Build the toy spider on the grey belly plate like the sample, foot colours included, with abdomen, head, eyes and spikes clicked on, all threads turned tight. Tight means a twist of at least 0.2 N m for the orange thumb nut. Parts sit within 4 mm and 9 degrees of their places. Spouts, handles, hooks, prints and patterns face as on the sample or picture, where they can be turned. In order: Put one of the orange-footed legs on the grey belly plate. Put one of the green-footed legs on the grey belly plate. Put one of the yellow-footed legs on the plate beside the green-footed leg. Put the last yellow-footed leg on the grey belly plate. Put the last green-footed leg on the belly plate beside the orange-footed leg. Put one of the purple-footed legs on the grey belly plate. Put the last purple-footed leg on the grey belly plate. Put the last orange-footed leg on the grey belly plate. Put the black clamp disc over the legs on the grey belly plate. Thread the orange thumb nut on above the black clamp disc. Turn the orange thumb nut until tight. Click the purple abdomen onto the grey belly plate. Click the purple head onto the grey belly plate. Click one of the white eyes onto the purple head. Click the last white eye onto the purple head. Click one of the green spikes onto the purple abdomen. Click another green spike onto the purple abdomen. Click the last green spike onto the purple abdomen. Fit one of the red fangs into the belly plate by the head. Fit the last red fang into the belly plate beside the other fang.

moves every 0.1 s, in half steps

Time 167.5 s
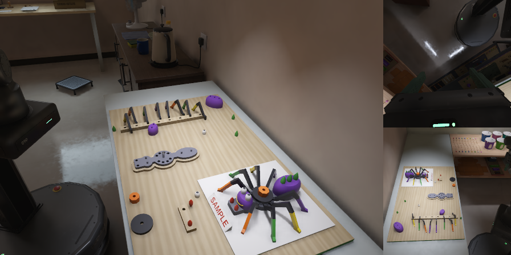C535 R360586324500600500519500598110e350474400

R500498502
B504498500
B514492500
B528484500
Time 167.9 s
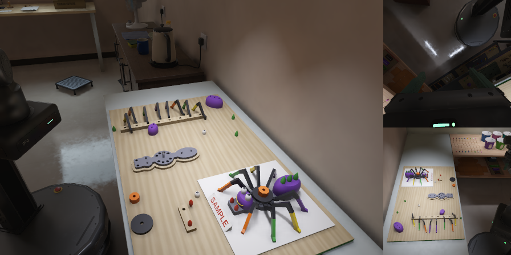C535 R361586323500600500519500598110e352474398

B539477500
B546474500
B548473501
B545475501
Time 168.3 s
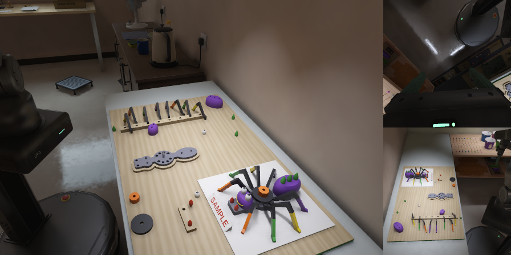C535 R382586306500600500519500598110e369474384

B537479500
B526485500
B512493500
hold
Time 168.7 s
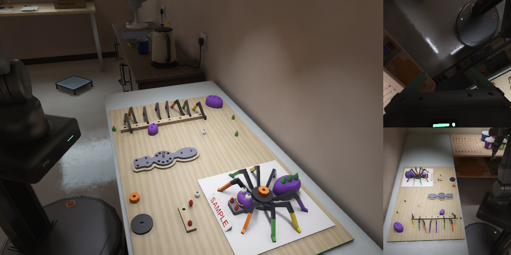C535 R390586299500600500519500598110e379474375

hold
hold
hold
hold
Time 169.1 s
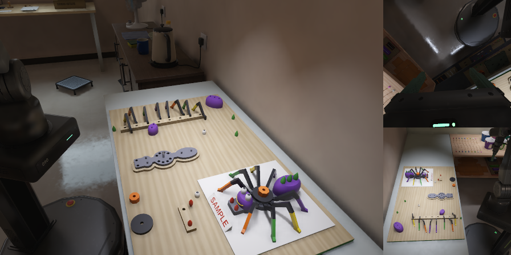C535 R389586300500600500519500598110e379474375

hold
hold
R509498514
R518498527500498500500
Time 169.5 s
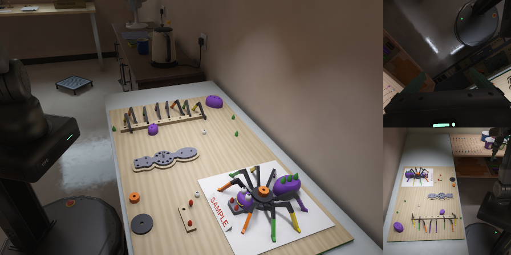C535 R391586301500600500518500598110e379474376

R533496548500496498500
R548496567500494498500
R558494579500494498500
R561494585500494496500
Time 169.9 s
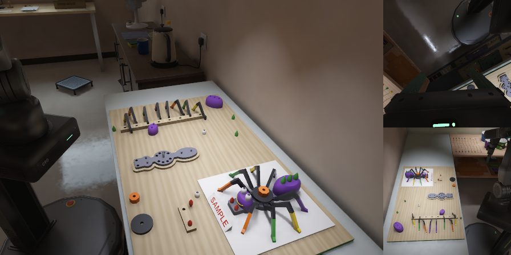C535 R402585316501600500514500599110e379471385

R561496585500492496500
R561496585502492498500
R563496587502494498500
R563494587500494496500
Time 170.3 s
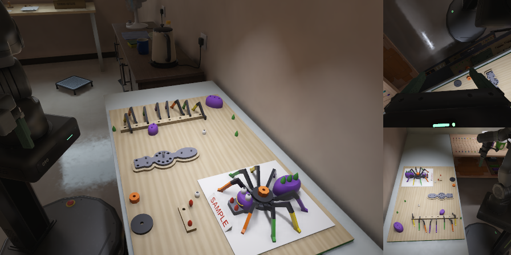C535 R414584332503600500510500600110e377469397

R563494587500492496500
R563494585502492496500
R563496585502494496500
R563496585502494496500
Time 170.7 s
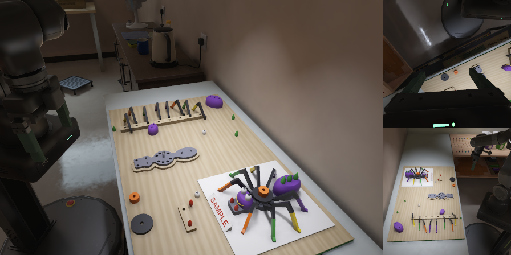C535 R429583353505600500504500600110e374468404

R563496587502492496500
R563494587500492496500
R563494585500494496500
R563494585502494496500
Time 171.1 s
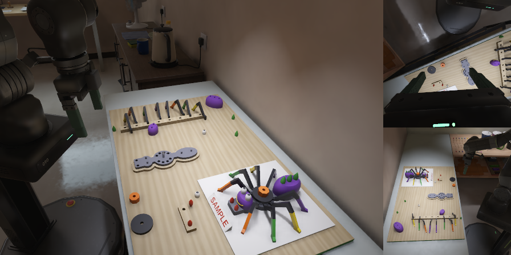C535 R443582372507600500498500600110e373468407

R565496585502494496500
R565496585502492496500
R560496579502492498500
R554494571500494498500
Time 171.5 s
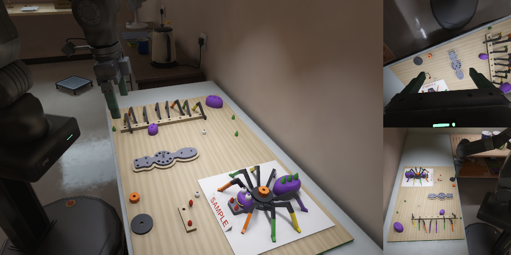C535 R456581390509600500493500600110e378468409

R539496552
R524498533502498498500
R511498513502498498500
R504498504
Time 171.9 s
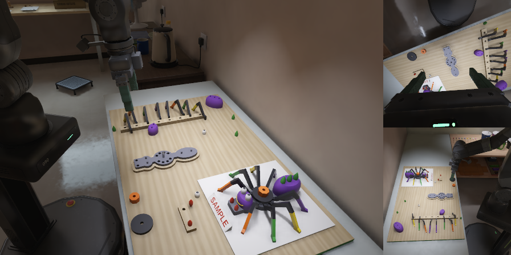C535 R461581397510599501491500600110e381469410

hold
hold
R503500514500504500500
R508500532502510502500
R517500557502520502500
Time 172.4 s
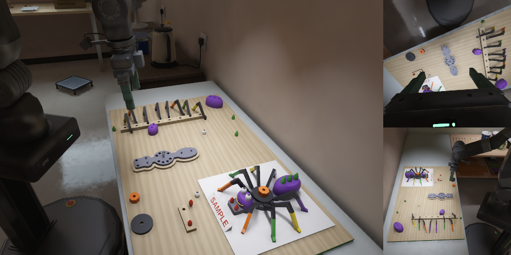C535 R462581400510600501495500600110e382469410

R527500581504528504460
R529500597504532506460
R532500602504534506460
R532500604504534504500
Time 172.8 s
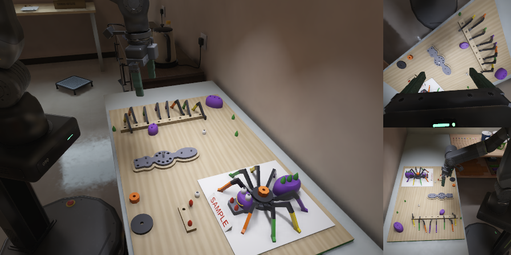C535 R469581420506600501519498598102e389470416

R530500605504534504460
R532498604504534504460
R532498602504534506460
R532500602504534506480
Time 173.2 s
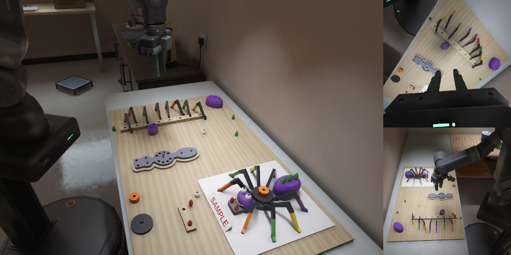C535 R476581443503600502544497590022e397474424

R532500602504534506500
R532498602502534506500
R530502601502534504500
R530516599502534504500
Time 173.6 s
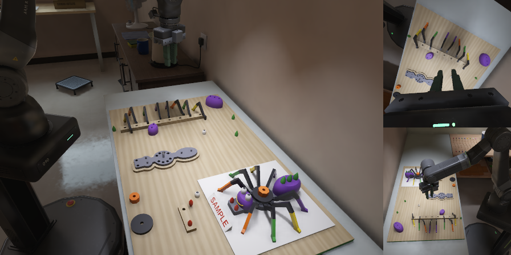C535 R483581467499600503566498575021e407479435

R527534591502532504500
R520562567502522504500
R512582539502514502500
R505592516
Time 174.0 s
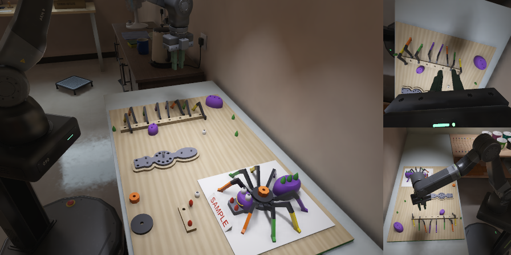C535 R488594482497600504579500562021e417488447

R498596502500502500500
R498594498
R498586498
R498564498
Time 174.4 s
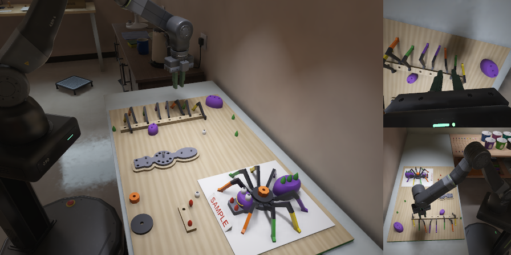C535 R488616483496600503579501561021e425497453

R498538498
R498516498
hold
hold
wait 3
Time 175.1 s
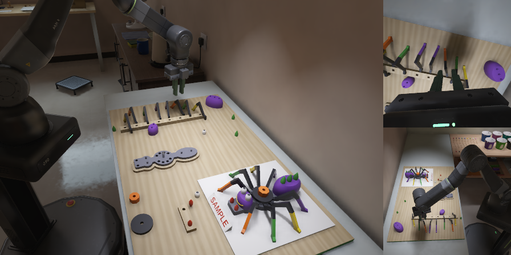C535 R488621483497600504579500561021e427499455

R496496496
hold
hold
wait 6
R494512496
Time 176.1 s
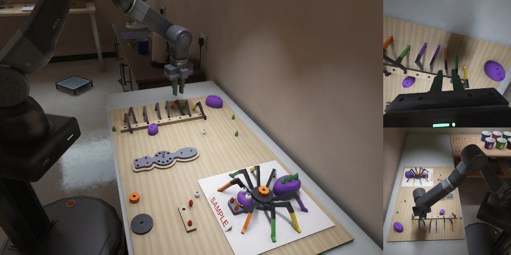C535 R488621483497600504579500561021e427499454

R492528494500502500500
R496544496
R498552498
R498546498
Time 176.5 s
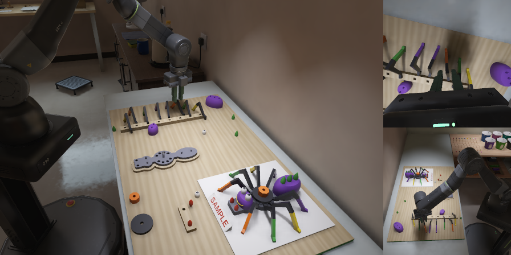C535 R487628482497600503580501560021e431503457

R498534498
R498518498
hold
hold
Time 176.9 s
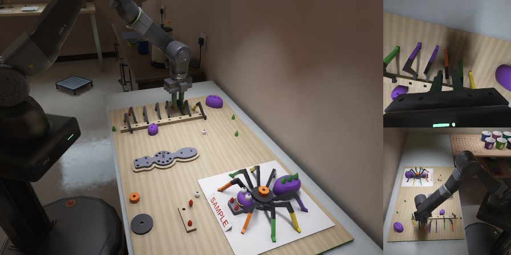C535 R487635482497600503580501560021e433506458

R498498498502500498479
R498498498
R498498498500500500500
hold
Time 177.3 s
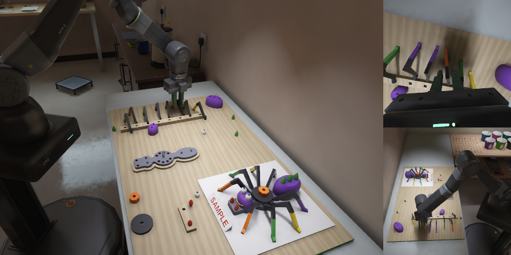C535 R487635482497600504580500560015e432506458

hold
hold
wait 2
R498480498
R498458498
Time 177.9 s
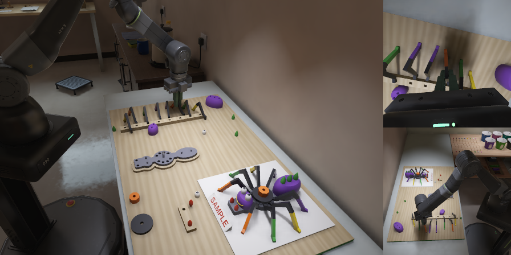C535 R487634482497600504580500560007e432505458

R496432498
R496416494500496500500
R495428476500486500500
R492456456500476500500
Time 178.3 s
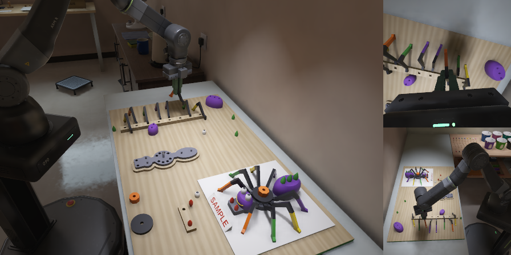C535 R487618480497600504577500564007e425496452

R489480445500470498500
R486492437500464498500
R484498435500462498500
R486498433500462498500
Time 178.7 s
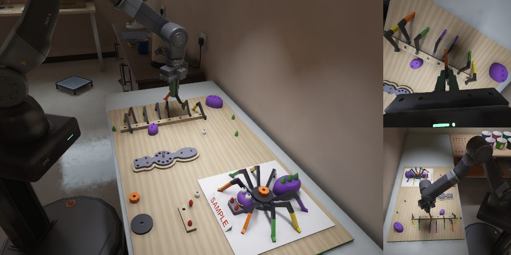C535 R484616467497600503557499582007e423491445

R486498435500462498500
R486498435500462498500
R486500433500462498500
R484498433500462498500
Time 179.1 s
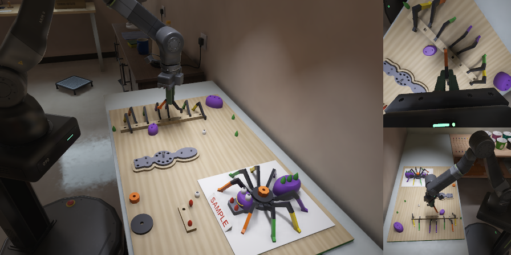C535 R482616452498600503531498595007e422488438

R484498435498462498500
R486498435498462498500
R486498435500462498500
R486498433500462498500
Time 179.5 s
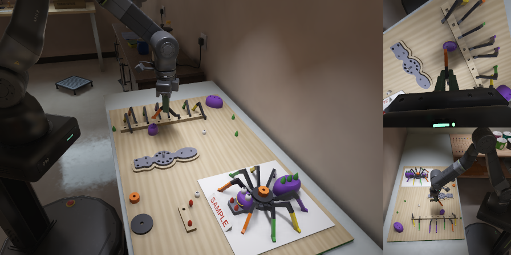C535 R479616438499600502502498600007e421485431

R486498433498462498500
R486498435498462498500
R484500435500462500500
R486498435500462500500
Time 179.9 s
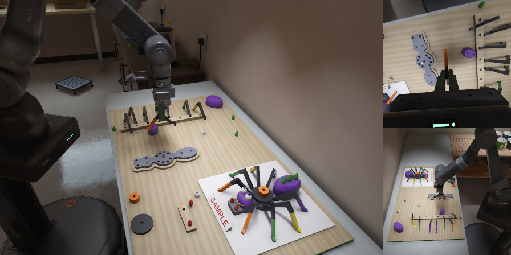C535 R476616423499600502472498596007e420484424

R486498435498462498500
R486498435498462498500
R484498435498462498500
R486500435500462498500
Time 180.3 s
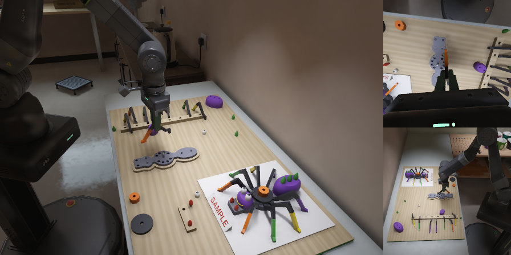C535 R473616409500600501446499584007e419482417

R486506435500462500500
R486514435498464500500
R486536437498464498500
R487556443498466498500
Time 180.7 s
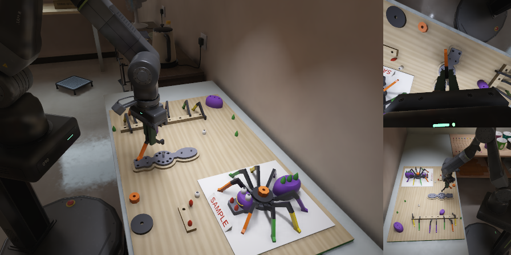C535 R471620394500600501424500565007e423484410

R492554460498476500500
R495538480498488500500
R496518494
hold
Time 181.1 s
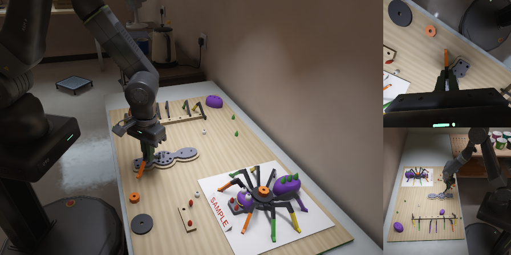C535 R470629388500600500417500556007e430489407

R498498500
hold
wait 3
R498498502
hold
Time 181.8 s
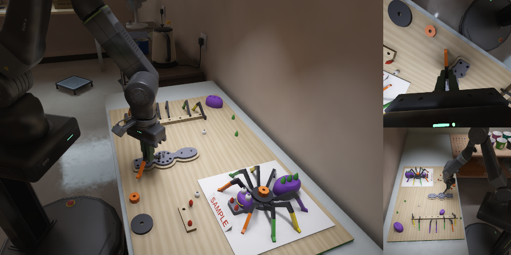C535 R470629388500600500417500556007e430489407

hold
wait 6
R496502500
R496506498
R496508498
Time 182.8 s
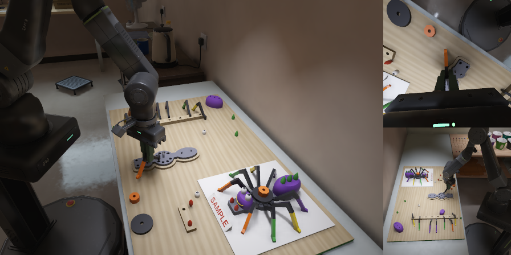C535 R469630388500600500417500556007e430489407

R498508500
R498508500
R498508500
R498508500
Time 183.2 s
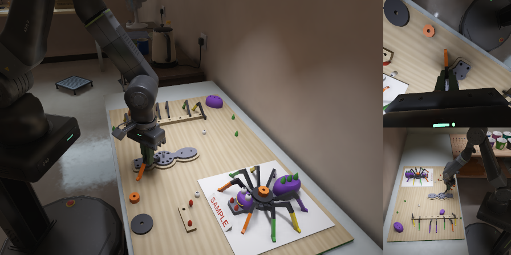C535 R469632388500600500417500556007e432490407

R498506500
hold
hold
hold
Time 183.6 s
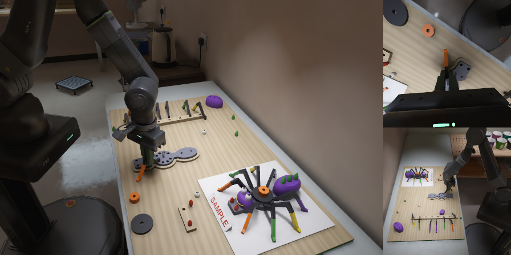C535 R469633388500600500417500556007e433491407

R498506500
R498512500500500500510
R500508500
hold
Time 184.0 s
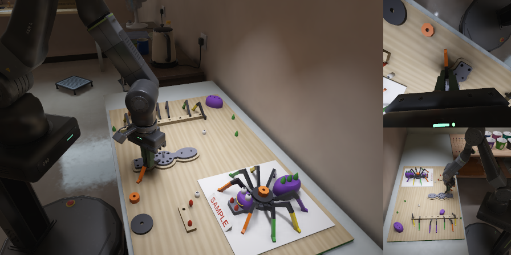C535 R469634388500600500417500556007e434492406

hold
hold
R498500500
hold
hold
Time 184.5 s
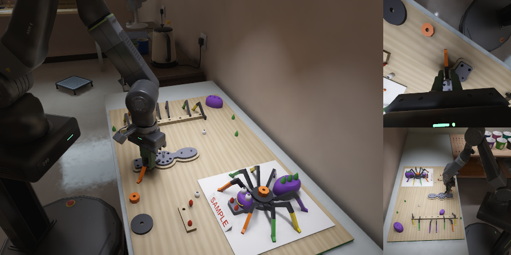C535 R469635388500600500417500556017e434492406

R496482500
R496462500
R498448500
R498446502
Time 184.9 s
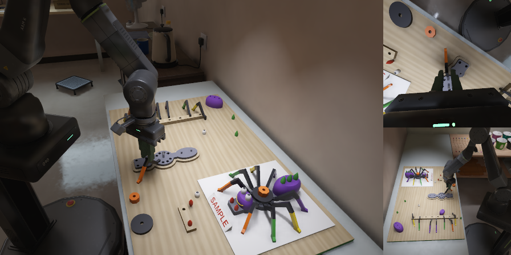C535 R469626388500600500417500556017e429488407

R497464512502496500500
R494486528500488500500
R489496557500478500500
R484498581500470500504
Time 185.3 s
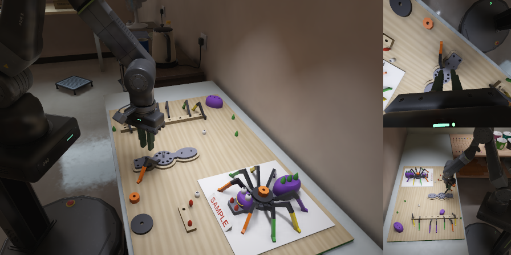C535 R468623398500600500411500545017e424484411

R479500595500466500500
R478500601500464500500
R478498603502462500500
R480498603502462500500
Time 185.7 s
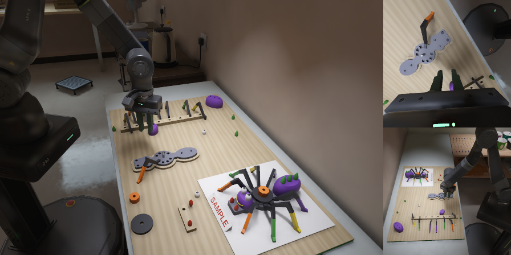C535 R463623420500600500402500519021e420483423

R478500603500462500500
R478500603500462500500
R478498603502462500500
R480498601502462500500
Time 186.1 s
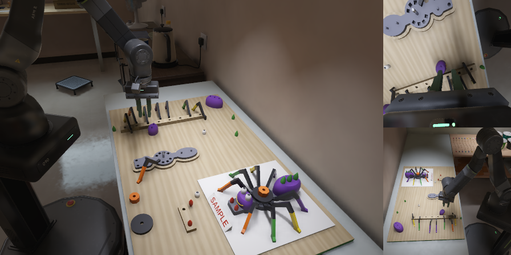C535 R459623444500600499401500489021e415483436

R481500597502464500500
R483500591502466500500
R486498567502476502500
R490498539502486502500
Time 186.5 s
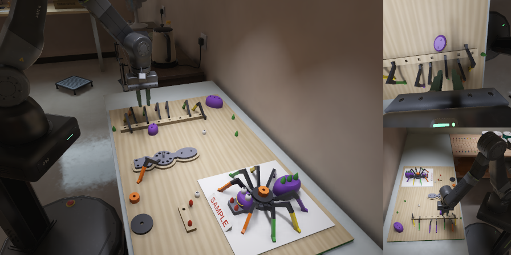C535 R455623461500600500405500468021e411484445

R497500516502492500500
hold
R500498500500500500500
R498498498
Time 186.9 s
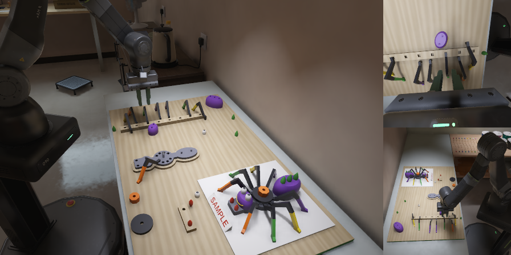C535 R455623462500600500406500466021e411485447

hold
hold
hold
R500498496
hold
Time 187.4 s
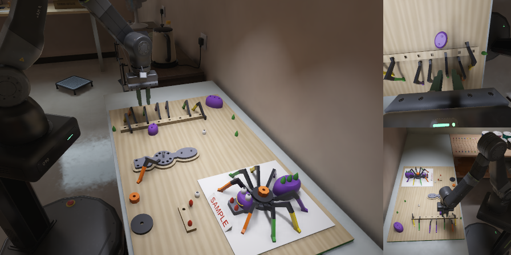C535 R455623462500600500406500466021e411485446

hold
hold
R502510498
R502524498
R502536498
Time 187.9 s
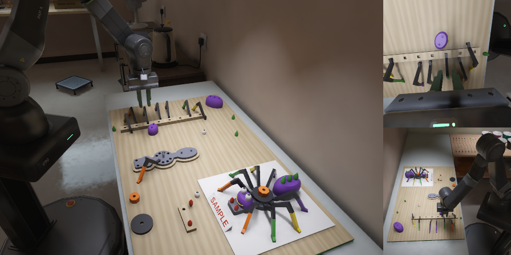C535 R456626462500600500406500466021e413486448

R500544498
R500538498
R498526498
R498514496
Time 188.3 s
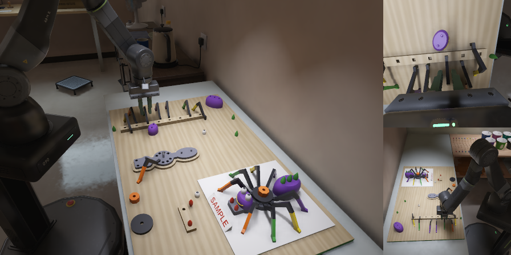C535 R456634462500600500406500466021e418491452

R498504498
hold
R498498498500500500479
hold
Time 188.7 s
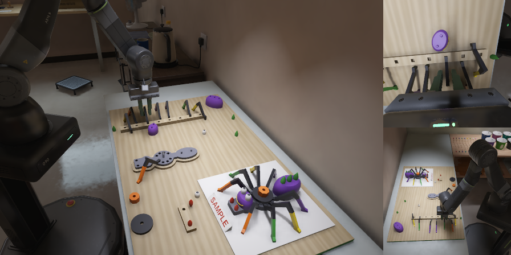C535 R456635462500600500406500466021e419492452

hold
hold
hold
hold
R498480500
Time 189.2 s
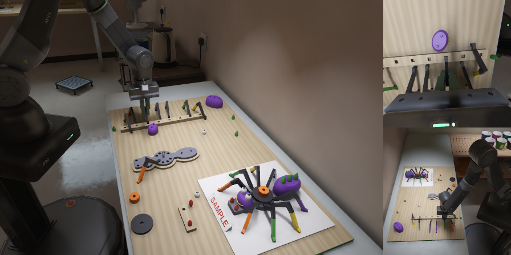C535 R456634462500600500406500466007e419492452

R500462498
R502454492
R503458482500498500500
R510472457500492500500
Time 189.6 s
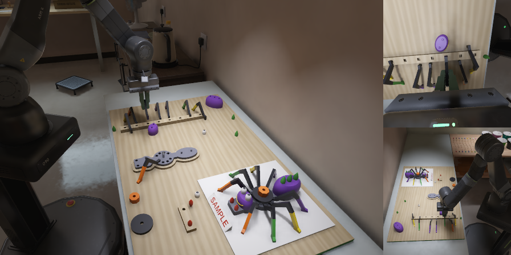C535 R456626460500600500406500465007e413486447

R520490431500486500500
R527498410500484500500
R528500398500482500500
R530500394498480498500
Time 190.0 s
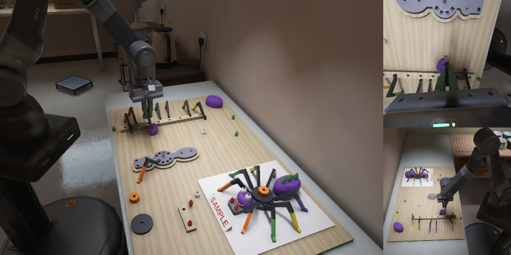C535 R463625439500600501412500452007e418485436

R530500396498480498500
R529502400498480500500
R527508408498482500500
R518518433500488500500
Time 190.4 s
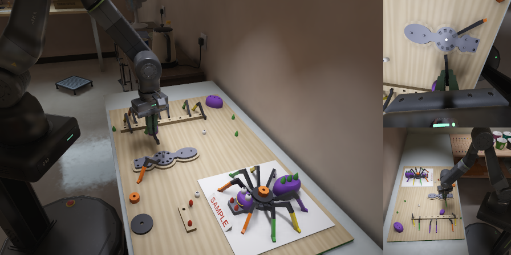C535 R469626418500600500420500440007e424486425

R510524459500492498500
R505516482498496498500
R500504494
hold
hold
